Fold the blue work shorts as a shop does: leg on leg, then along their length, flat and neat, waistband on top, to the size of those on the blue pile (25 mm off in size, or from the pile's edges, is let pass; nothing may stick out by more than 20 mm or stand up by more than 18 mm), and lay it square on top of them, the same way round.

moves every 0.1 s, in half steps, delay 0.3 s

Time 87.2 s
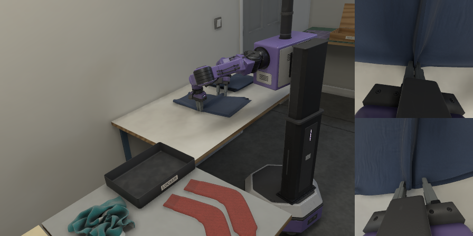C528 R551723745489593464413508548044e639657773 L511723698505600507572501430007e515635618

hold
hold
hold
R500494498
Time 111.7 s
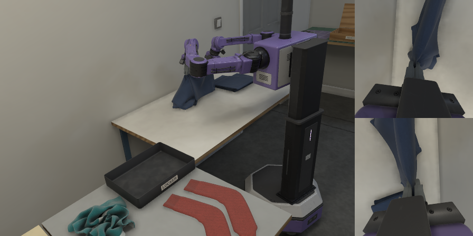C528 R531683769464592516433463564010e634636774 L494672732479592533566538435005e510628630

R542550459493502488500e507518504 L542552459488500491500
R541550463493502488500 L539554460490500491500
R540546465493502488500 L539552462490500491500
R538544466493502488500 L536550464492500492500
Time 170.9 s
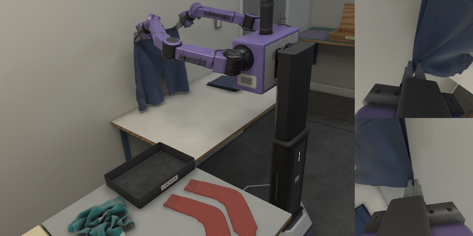C528 R483605781435553554463415538005e598598735 L422605722441553561537585462010e480595610

R511508490 L509506490
R519516482 L518516480
R530526473499500498500 L528524470499500498500
R534532465 L534532463
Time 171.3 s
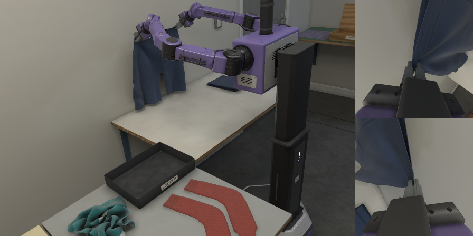C528 R483605781435553554463415538005e598598735 L422605722441553561537585462010e480595610

R539536460497500497500e542518523 L539536460497500497500
R542542457497500497500 L542542457497500497500
R546546456497500495500 L545546454495500497500e487516447
R549548453495500495500 L548550450495500495500
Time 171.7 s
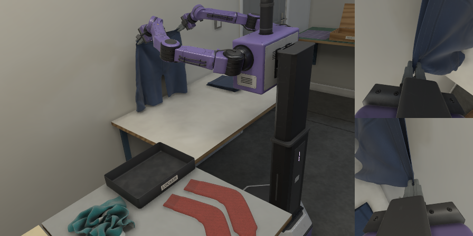C528 R487609777435554554462416538005e603599738 L426609718441554560538584462010e478596605

R552550449495500495500 L551552447495500495500
R553552447495500495500 L551552445495500495500
R554556444495500495500e548516514 L553556446493500494500
R554558444495500495500e542522513 L554558444493500494500
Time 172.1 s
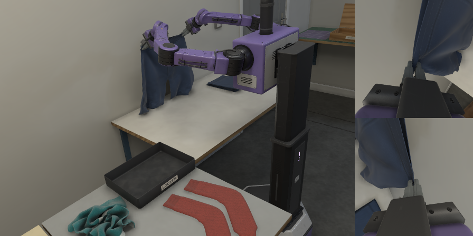C528 R494617770436556552460417540005e610602742 L433616711442556559539583460010e476598597

R556560444493500494500 L554562444493500494500e497518448
R556562444493500494500 L556564444493500494500e498520450
R556562444493502494500 L556566444493498494500e500524452
R556564444494502492500 L554564444493498494500
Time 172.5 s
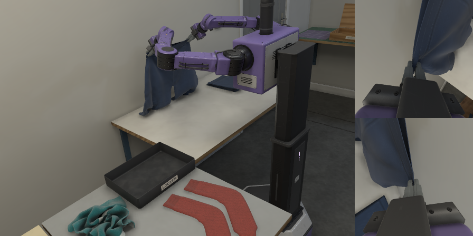C528 R502625762437559551458419542005e618605744 L441625702444559558541581458010e475600588

R555564446494500492500 L554564444493500494500
R553564446494500492500 L551564445493500494500
R552564449493500494500 L551564447493500494500
R550562449495500495500 L550564449493500494500
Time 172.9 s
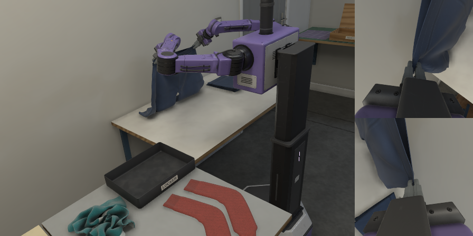C528 R511635753439563549456422545005e624608745 L450635693445562556544578456010e475603580

R547562452495500495500 L548562450493500494500
R547560454495500495500 L545560452493500494500
R544556456495500495500 L542558455493500494500
R542554459495500495500e515520498 L542554459493500494500
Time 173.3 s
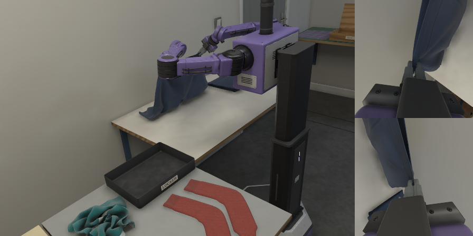C528 R518644746441566547454425547005e630610746 L457644686447565554546576453010e475605573

R539550462495500495500e515520500 L537550462e504520476
R534548465495500495500e513518499 L534546465495500497500
R531544469495500495500e509518498 L529544468
R527536474e509514498 L525536473497500497500
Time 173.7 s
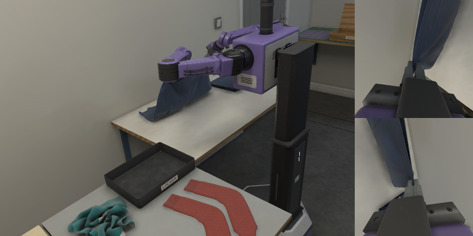C528 R525654738443569545452428549005e634613746 L464654678450569552548572450010e476607568

R519524482 L517524482
L511514490
hold
hold
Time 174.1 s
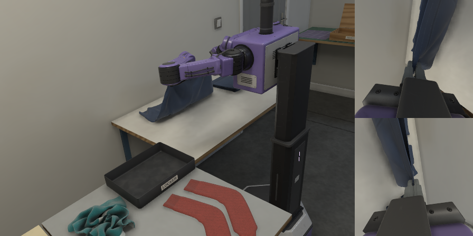C528 R530660734445571544450430551005e636616746 L468660674451571550549571449010e477610565

hold
hold
hold
hold
hold
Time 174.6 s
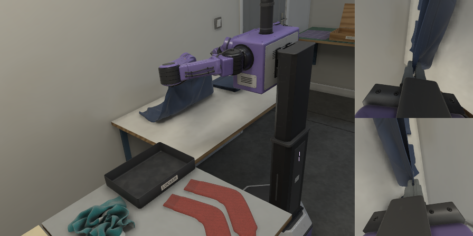C528 R531662732445571543450430551005e636616746 L470662673451572550550570449010e477610565

R508508494497500497500 L506508493497500497500
R514518487495500495500 L512518485495500495500
R522528479492500492500 L521528476492500492500
R525534473492502492500 L525534473492498492500
R530540471490502489500 L528538470490498491500
R533542467490500489500 L531542467490500491500
R536546466488500489500 L534546463488500489500
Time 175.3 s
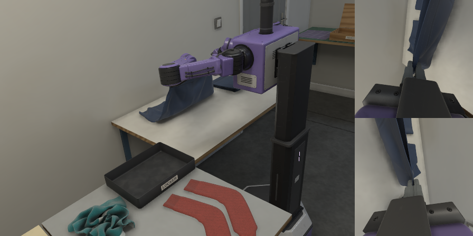C528 R532664731446573542448432552005e636616746 L471665671453574549551568447010e477611564

R539550462488500489500 L537548462488500489500
R542552459486500488500e507522496 L540552459488500489500
R542554457489500487500 L542554457486500488500
R544556456487500486500 L544556456486500488500
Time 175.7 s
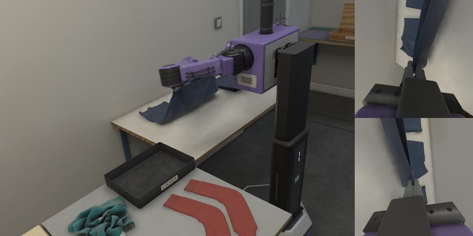C528 R537671726450578538445438556005e637618746 L476671666457578544555562444010e478612562

R547558452487500486500 L545558454486500488500
R547558452488500489500 L548558450488500489500
R550560451488500489500 L548560448488500489500
R550560449488500489500 L550560449488500489500
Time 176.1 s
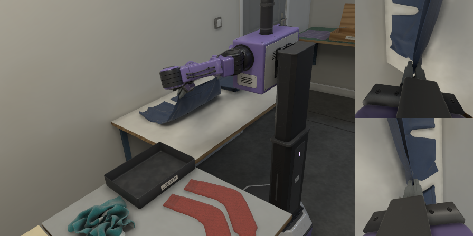C528 R543679719456583533441445560005e638621745 L482679660462584539558555440010e479613561

R552560449488500489500 L550562449488500489500e507522487
R551560447488500489500e506530493 L550560449488500489500
R553560447488500489500e506532491 L551560447488500489500
R553560447488500489500e504532491 L551560447488500489500
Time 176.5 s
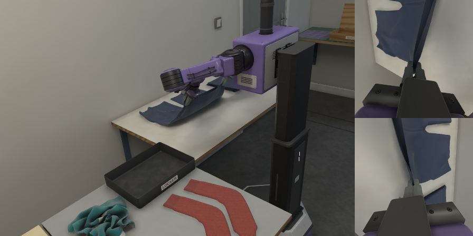C528 R551689712461588527438453563005e639624745 L490689652467588534562547437010e479615559

R553560447488500489500e502530490 L553560447488500489500
R551558447490500489500e502530492 L552558449490500489500
R550558449490500489500e502532490 L550556449490500491500
R550554451492500492500 L550554449492500492500
